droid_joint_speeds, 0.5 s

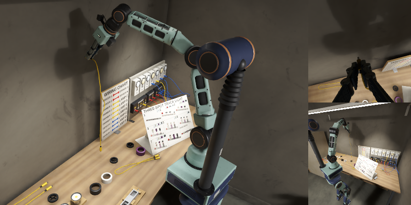R joints 8 16 44 62 -24 70 20, 608 212 648, 61 14 -78, 22 -98 0, 10. Torso joints 424. Base. Camera -352 870 1036, 55 -68 -48, -74 -67 10

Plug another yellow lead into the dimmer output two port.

[0.00, 0.00, 0.00, 0.00, 0.00, 0.00, 0.00, 1.00, 0.000, 0.000, 0.000, 0.000]
